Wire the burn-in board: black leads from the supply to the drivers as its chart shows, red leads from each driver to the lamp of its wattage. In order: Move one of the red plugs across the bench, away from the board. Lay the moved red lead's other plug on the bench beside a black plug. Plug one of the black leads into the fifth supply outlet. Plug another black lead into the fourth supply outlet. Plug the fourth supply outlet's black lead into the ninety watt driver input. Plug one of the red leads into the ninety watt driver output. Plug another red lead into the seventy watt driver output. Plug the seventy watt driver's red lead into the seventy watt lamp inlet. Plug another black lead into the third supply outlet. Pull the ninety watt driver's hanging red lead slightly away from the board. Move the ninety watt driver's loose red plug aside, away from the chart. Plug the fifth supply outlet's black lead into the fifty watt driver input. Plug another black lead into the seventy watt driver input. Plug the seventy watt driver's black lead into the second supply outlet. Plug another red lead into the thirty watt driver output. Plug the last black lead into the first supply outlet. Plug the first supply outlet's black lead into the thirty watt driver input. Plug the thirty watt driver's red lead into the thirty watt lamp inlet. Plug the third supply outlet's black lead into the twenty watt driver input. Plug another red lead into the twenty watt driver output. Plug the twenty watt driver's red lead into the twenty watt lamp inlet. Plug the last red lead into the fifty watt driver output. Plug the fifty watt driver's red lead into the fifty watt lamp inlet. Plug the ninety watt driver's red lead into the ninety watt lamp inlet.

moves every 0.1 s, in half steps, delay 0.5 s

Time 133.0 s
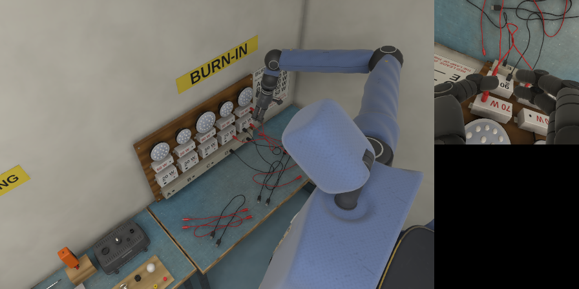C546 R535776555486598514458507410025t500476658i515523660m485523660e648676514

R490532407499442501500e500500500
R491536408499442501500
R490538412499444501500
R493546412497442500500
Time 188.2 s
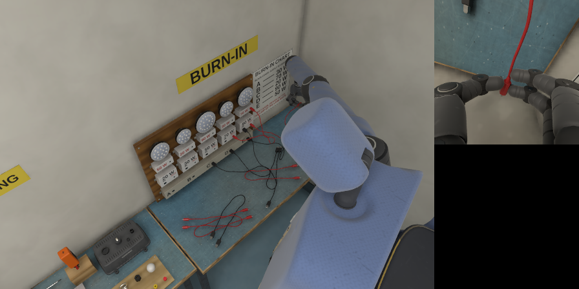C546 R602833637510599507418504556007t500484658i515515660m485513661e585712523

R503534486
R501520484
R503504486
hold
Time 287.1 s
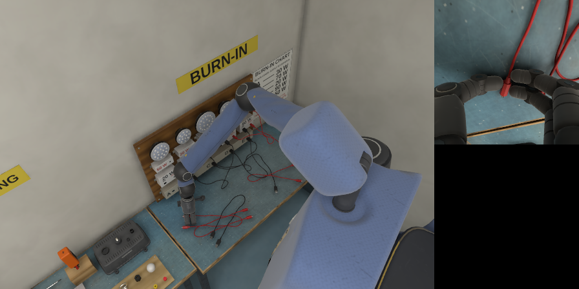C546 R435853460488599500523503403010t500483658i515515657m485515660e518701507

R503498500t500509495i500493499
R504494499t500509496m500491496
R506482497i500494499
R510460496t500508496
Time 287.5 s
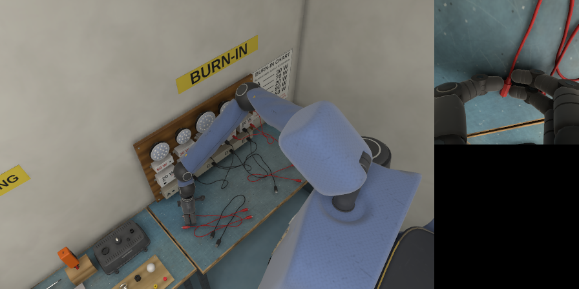C546 R435853460488599500523503403009t500484657i515516656m485514659e518701507

R514440497501506501500t500506497i500496499m500493497e517466517
R521428501500514500500t500507497i500495499m500492497e520456519
R526422505500520500500t500508496i500494498m500491496
R533424512499524499500t500509495i500493497m500490495
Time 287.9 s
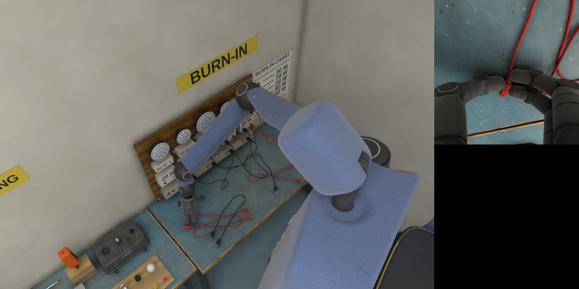C546 R436852460488599500523503403006t500486657i515514658m485514659e519701508

R540428519499528499500t500510495i500492497m500489495
R546436527501532499500
R549442530501534499500
R549450533500534497500t500511494e550470523
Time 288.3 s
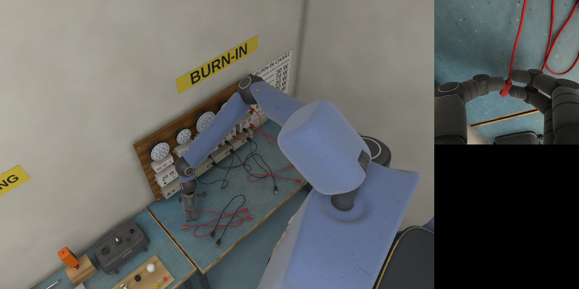C546 R440838461487599502515504401006t500486657i515514659m485514660e524692513

R552454539499534499500e554470522
R550460540500534500500
R549464544501534499500
R540464550500534497500
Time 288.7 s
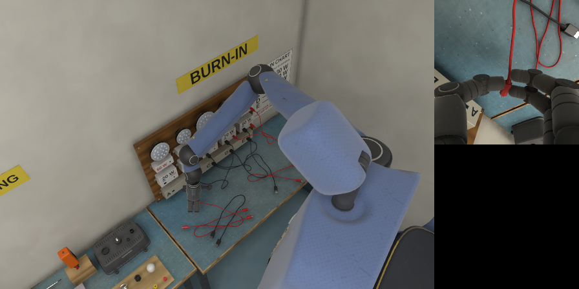C546 R449825467488599505493504400005t500486658i515514659m485514660e535685518

R529472553500530497500
R519478555501526499500
R505482558500524500500t500508496i500494497m500491496e526486505
R494488561500524500500t500507496e514488503
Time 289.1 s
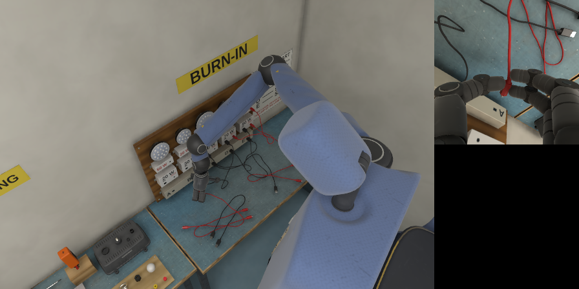C546 R459816476489599507469504405005t500487658i515514659m485514660e547680523

R481494560501520499500e504502501
R471500558501518499500e493508499
R467504554501512499500e486506497
R467502549e486502497
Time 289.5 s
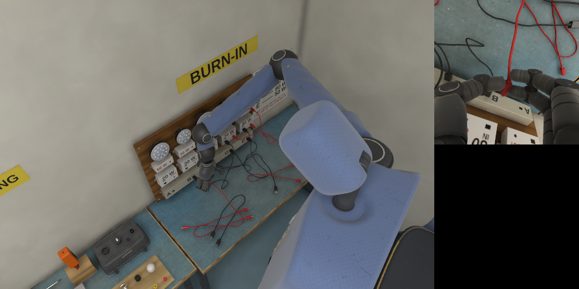C546 R464812488492599509450503413005t500486658i515514659m485514661e555677525

R478502534501502501500
R486500523
R492498511
hold
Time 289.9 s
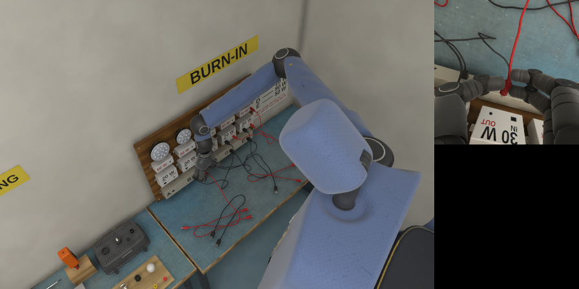C546 R460812499493599509440504420005t500486658i515514659m485514661e554677525

hold
hold
hold
hold
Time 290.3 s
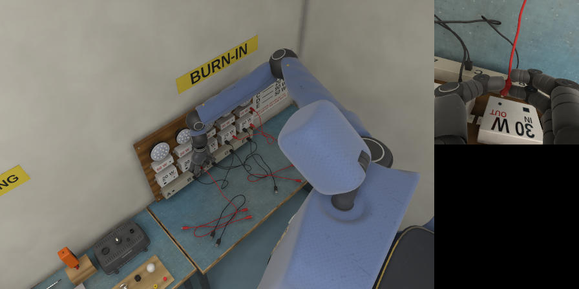C546 R455813507493599510439504421005t500486658i515514659m485514661e553677525

R497500503504494504500
R494500509507488507500
R493500510506490506500
R493498507
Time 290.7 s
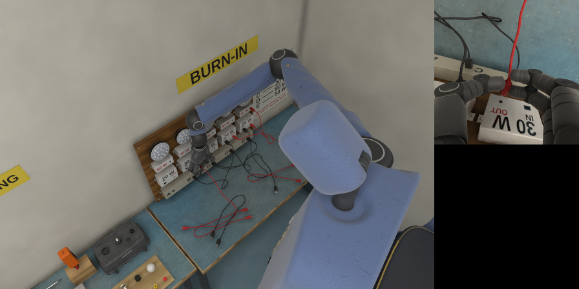C546 R455813507493599510439504421005t500486658i515514659m485514661e553677524

R492498506
R493498504
R494500503
R496500504
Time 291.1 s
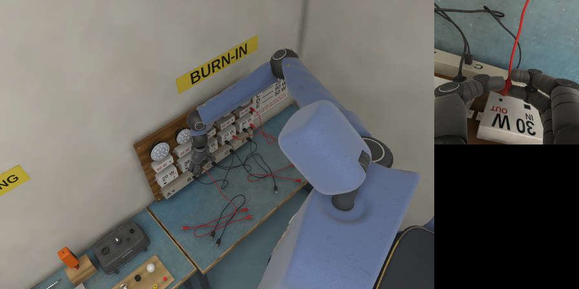C546 R454813509489599513443505418005t500486658i515514659m485514661e554677525

R496498504
R497496503
Rt500509495m500490495
Rt500510494i500492496m500489494
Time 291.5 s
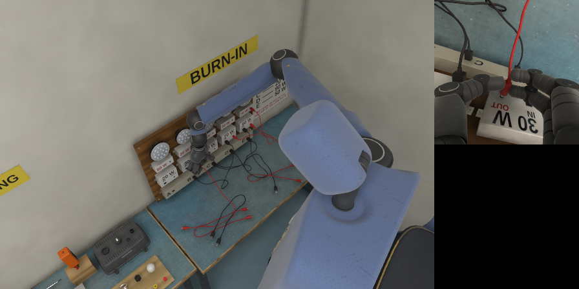C546 R452814510489599513443504418005t500486658i515514659m485514661e553678525

R499496499t500511494i500491496m500488494
hold
hold
R497496500t500513493i500490495m500487493
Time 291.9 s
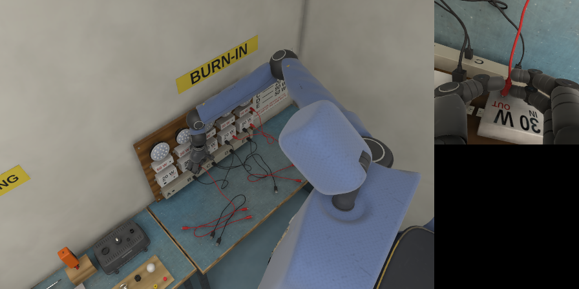C546 R452814511489599513443504418005t500486658i515514659m485514661e553678525

R493496504t500513492
R490496507m500486493
R489496509i500489494
R487494510
R486494512
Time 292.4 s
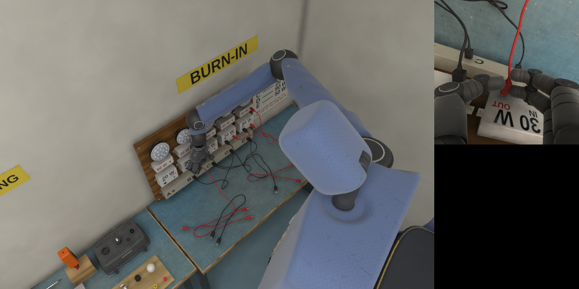C546 R452814511489599513443504418005t500486658i515514660m485514661e553678525

R489496509
hold
R493496504
R497496500
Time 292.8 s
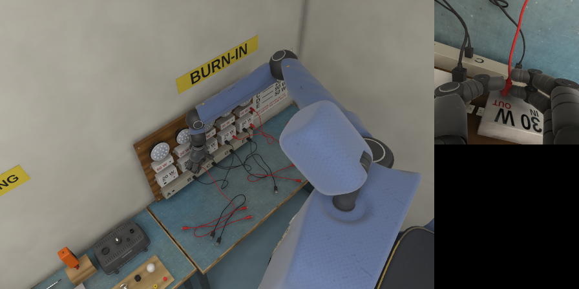C546 R451814512489599513444505418005t500487658i515514660m485514661e552678524

R500496497
R501496496e500498500
R501496496e496496499
R501496496
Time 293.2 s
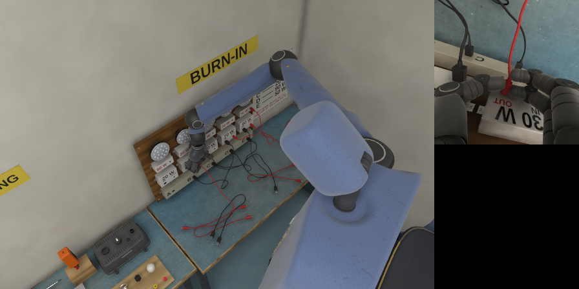C546 R450814512489599513444505418005t500487658i515514659m485514661e552678524

hold
Rt500511493i500491495m500488493
Rt500509495i500493497m500490495
Rt500507496i500495497m500492496
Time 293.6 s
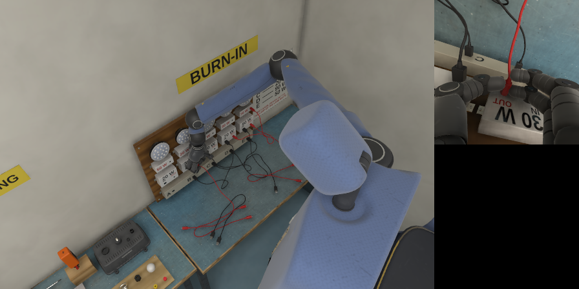C546 R450814512489599513443505418005t500487658i515514659m485514661e552677524

Rt500499499i500501499m500499498
Rt500491501i500507500m500507499
Rt500489502i500508500m500508499
Rt500490502i500507500m500509500
Rt500496500i500504500m500505500
Ri500501500m500502500
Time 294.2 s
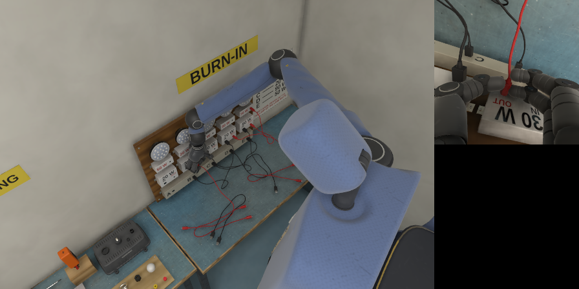C546 R450814512489599513443504418006t500486658i515515660m485514661e552677524

hold
R504494493
R510490487
R519480477
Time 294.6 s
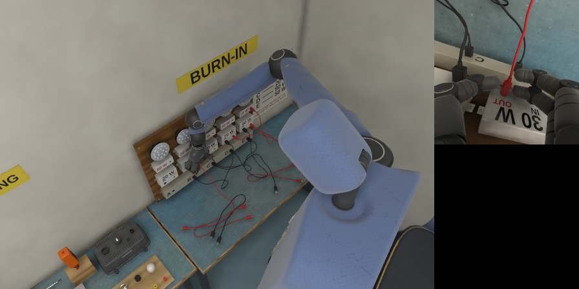C546 R451814512489599513443504418025t500475659i515523660m485523660e552677524

R529470464
R536464448501492501500
R538464431500482500500
R535468417501468499500e514480503
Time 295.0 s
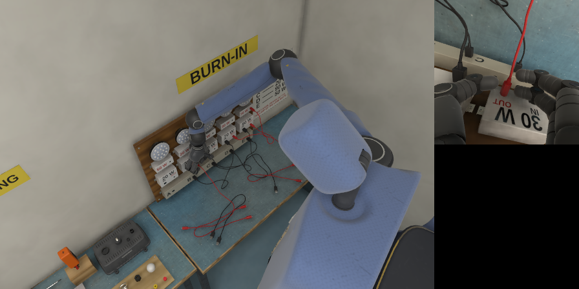C546 R451813511489599513443504418025t500476659i515523660m485523660e553677525

R528474408501454499500
R521482403500446500500
R517490408499442499500
R513496412499440499500e494498500
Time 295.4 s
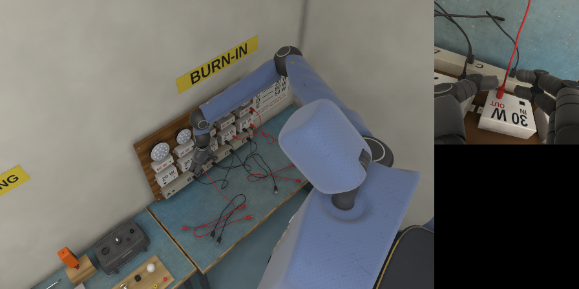C546 R459806500487598513451505413025t500476659i515523660m485523660e559674526

R511502416500440500500
R511510419500440500500
R511516422497440500500
R510522426497440500500e490516499
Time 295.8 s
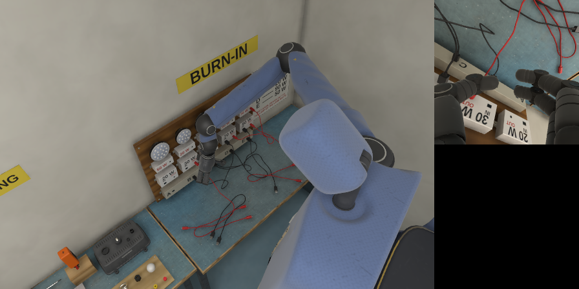C546 R463803483484598509482506402025t500476659i515523660m485523660e560671526

R509526428499440501500e486518497
R509530428499440501500e480520495
R510536429499438501500
R507544432499440501500
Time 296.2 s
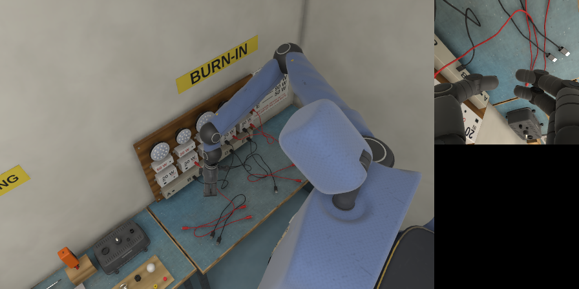C546 R465806464481598500531505405025t500476659i515523660m485523660e556673525

R507550435499440501500
R506560442500442500500e460536487
R505572449500444500500e456542482
R501576462499450501500e462542482
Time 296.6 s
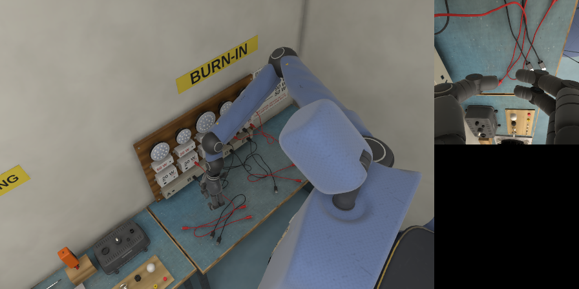C546 R467812452482598492564506424025t500476659i515523660m485523660e551676524

R502574474497458500500e474542486
R503566486499466501500
R503556494500476500500
R500542497500486500500
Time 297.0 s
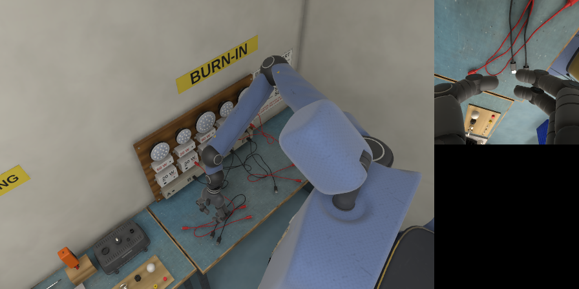C546 R468825439487598486590506457025t500476659i515523660m485523660e541684521

R500526497
R500512497
R500502497
hold
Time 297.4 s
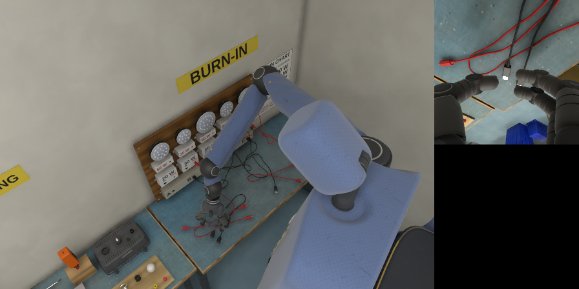C546 R468840436491598482598506481025t500476659i515523660m485523660e535692518

hold
R493500507518498493500
R485504519538498484500e400502454
R475502520548496479500e381522436
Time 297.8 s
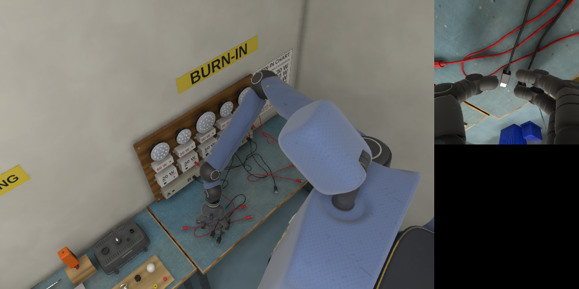C546 R468844436491598481598505483025t500476659i515523660m485523660e534695517

R479502519548498479500e384530427
R482502516542498482500
R487502513534498485500
R493510507522498491500
R499516501
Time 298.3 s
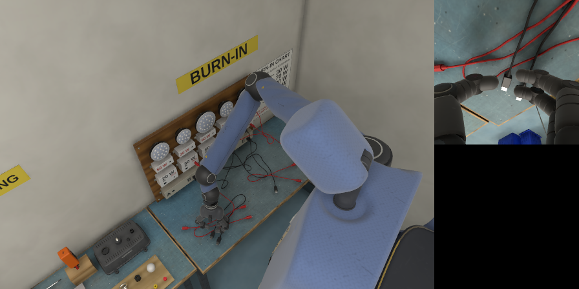C546 R466845440500600500599500485025t500476659i515523660m485523660e520696510

R503514497
R500506497
R496502490
R494498483
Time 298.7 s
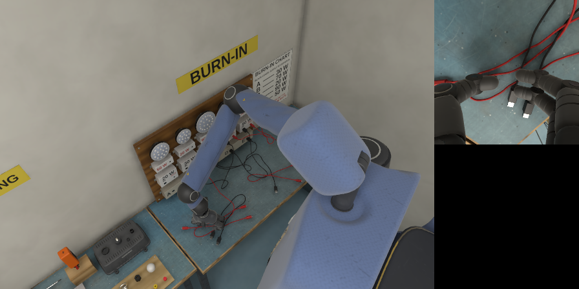C546 R464846444510597521599493486025t500476659i515523660m485523660e502699497

R492496473
R490498468
R488498463
R488498461
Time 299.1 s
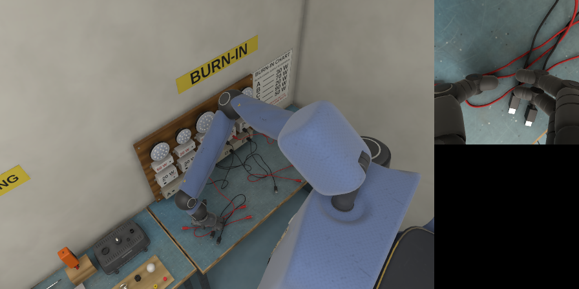C546 R464849444510597524599493486025t500476659i515523660m485523660e500701495

R488498461
R489498465
R492498473
R494496480m500499500
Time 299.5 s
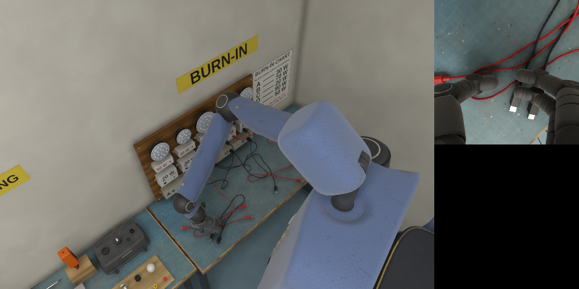C546 R461849438510597524599493486025t500476659i515523660m485523660e496702492

R497490492
R501482499499500501500
R507480496487500504500
R513484487476500510500e580504569
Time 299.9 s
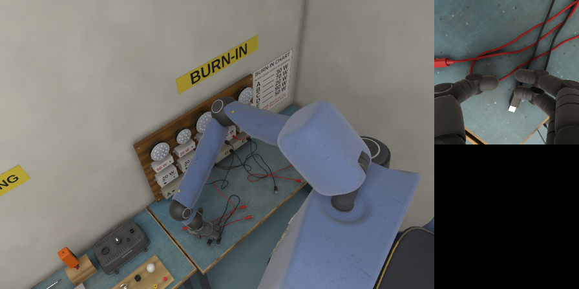C546 R459849431510597524599493486025t500476659i515523660m485523660e492704488

R517486483465500516500e618514588
R519488480456500519500
R517488480454500519500
R515494479456500519500
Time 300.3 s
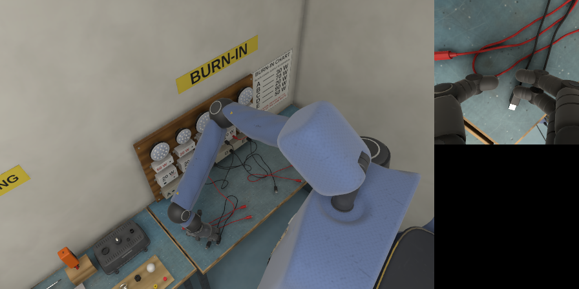C546 R459847430510597523599494486025t500476659i515523660m485522660e494702490

R508496483469500515500
hold
hold
hold
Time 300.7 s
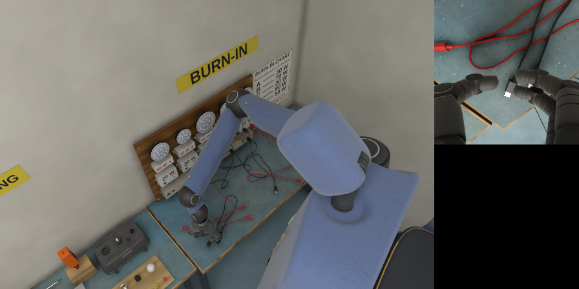C546 R461844426499600498599501487025t500476659i515523660m485522660e519705507

hold
hold
R501514504500498500500
R499530507
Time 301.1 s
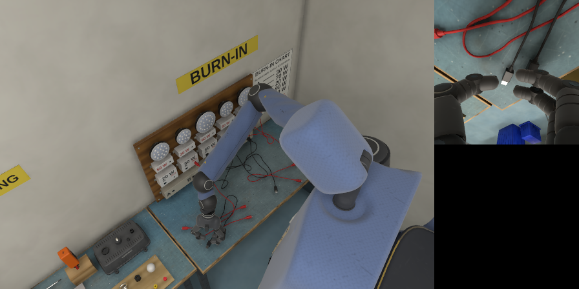C546 R463844423491598481599506486025t500476659i515523660m485522660e531708512

R497532506500498500500
R500522500
R500512497
R499510499
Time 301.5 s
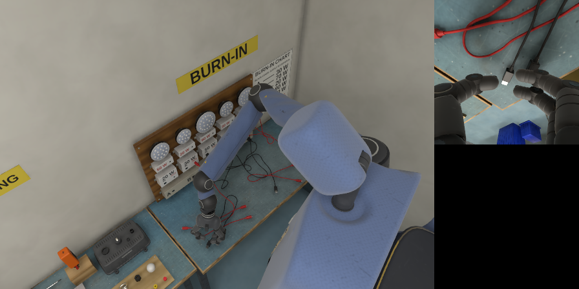C546 R463844424491598481599506486025t500476659i515523660m485522660e532708512

R483510503i500502503
R470508508
R466508509i500500503
R472508506e496500499
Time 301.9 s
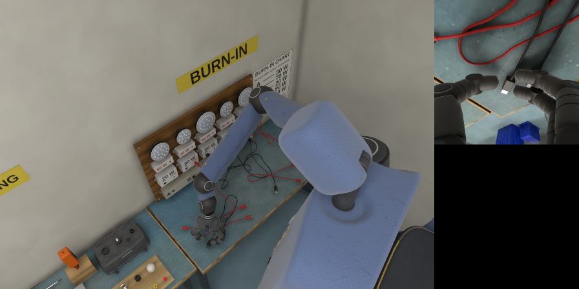C546 R462849425492598481599506487024t500476659i515521658m485522660e531711511

R490504499i500499501
R506500494
R511506491
R508508491
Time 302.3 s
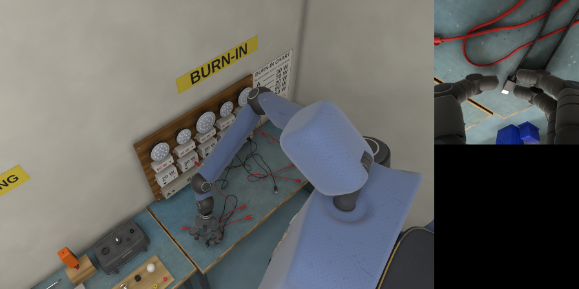C546 R457850427493598481599505487025t500476659i515523660m485522660e528711510

R504512493
R501516496
Ri500504503m500501500
hold
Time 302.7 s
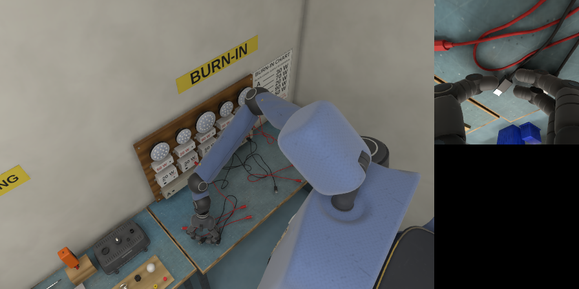C546 R457851427492598481599506487024t500476659i515522661m485522660e528711510

Ri500505506
Ri500506506
Rt500505500i500501505m500496500
Ri500499504
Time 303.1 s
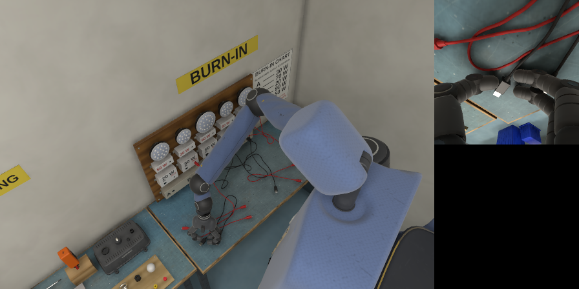C546 R457852426492598481599506487023t500476659i515519657m485522660e528712510

Rt500505500m500495501
Rt500504500m500495501
Rt500503500i500499504m500495500
Rt500503500m500494500
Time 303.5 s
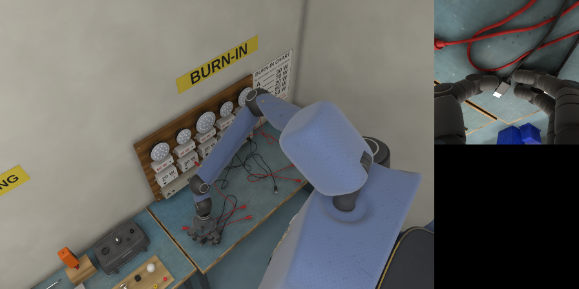C546 R457852426492598482599505487022t500476659i515520657m485523660e528712509

Rt500499499i500503503m500499499
Rt500501499i500501503m500498499
Rt500503497i500500502m500496497
Rt500505498i500499503
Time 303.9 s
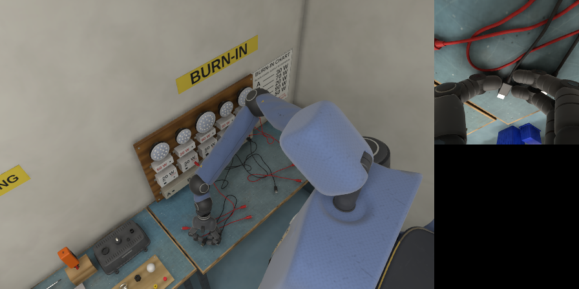C546 R458852426492598482599505487013t500482659i515519656m485517661e528712509

hold
hold
hold
Rm500495498
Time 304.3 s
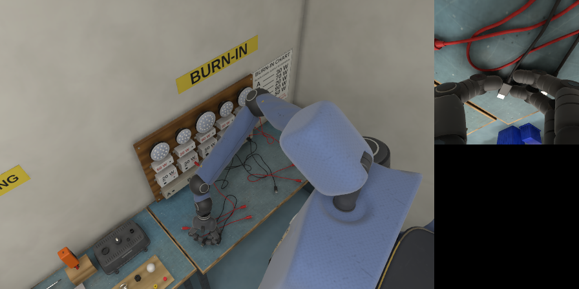C546 R458852426492598482599505487013t500482658i515519656m485516660e528712509

hold
hold
hold
hold
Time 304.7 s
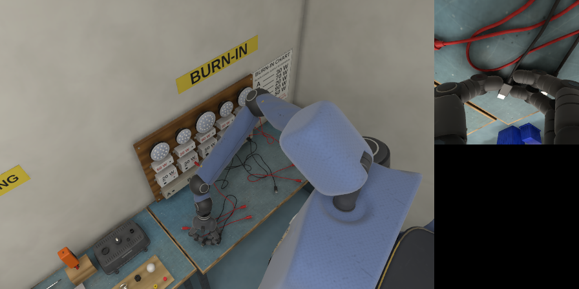C546 R458852426492598482599506487012t500483658i515519656m485516660e528712510

hold
hold
hold
hold
hold
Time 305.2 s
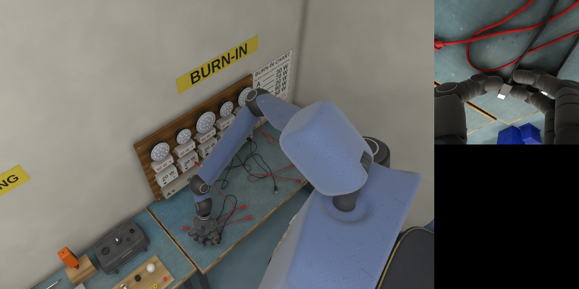C546 R458852426492598482599506487012t500483658i515519656m485516660e528712510

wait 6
R499506496t500505497i500498502m500494497
R499502496t500509495i500494501m500491496
R499498499t500513493i500492500m500488494
R500490500
R501468501499504501500t500513492i500493498m500486493
R503446503499510501500t500512493i500494499m500487494
R503432508500524500500t500509495i500496500m500489495
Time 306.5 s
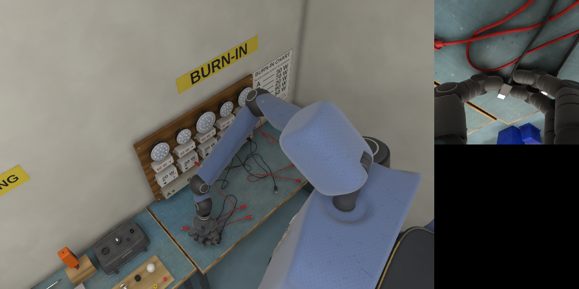C546 R458852426492598482599506487011t500483658i515518656m485516660e528712510

R500430514500538500500t500510494i500496499m500488495e527466521
R495434523500548500500t500512493i500494498m500486494
R491442530500554500500t500513492i500493497m500485493
R485454538500558500500t500514491
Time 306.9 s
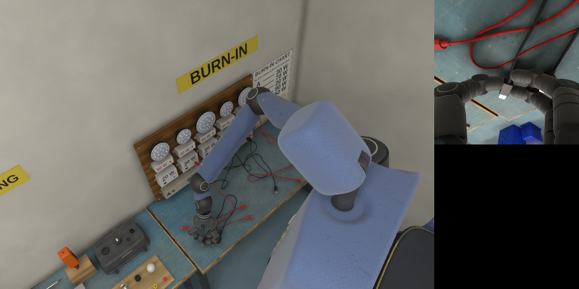C546 R458845427490598481598506482009t500484658i515515657m485516661e531709512

R480462544501560499500m500484492
R477474547501560499500i500493497e514490508
R477482544503560500500e509494506
R475490546503562500500e506502503
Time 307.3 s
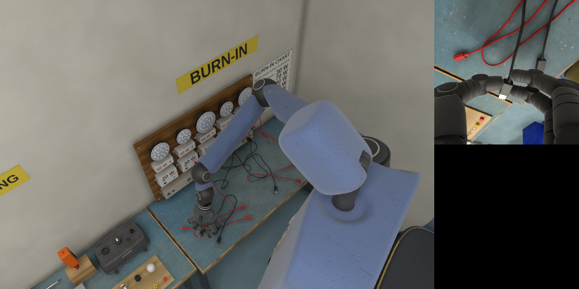C546 R457833432485598485588506453009t500484659i515515658m485516661e537703516

R475494546503560500500e503508500
R474496544501560501500e497506497
R474498544500560500500
R468500544501562499500
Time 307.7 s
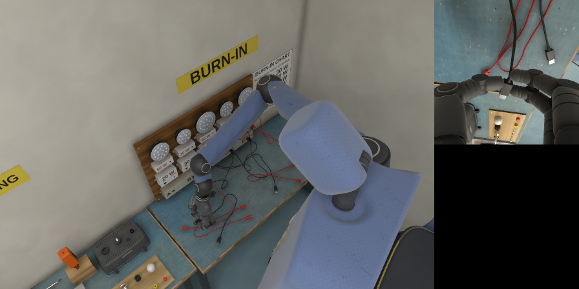C546 R452827442481598493560506420009t500484659i515514658m485516661e540701518

R468504544503562500500
R465508544503560500500
R461510546503560500500e469514484
R457514547501558499500e463514481
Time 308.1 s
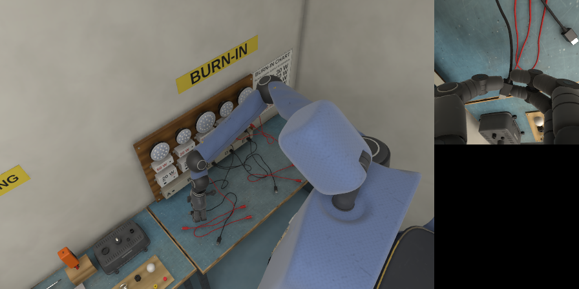C546 R447827452480598502521506402009t500484659i515514658m485516661e539702517

R456518549501556499500e461514479
R457520547501548499500
R457520545503536500500
R461520540501522501500
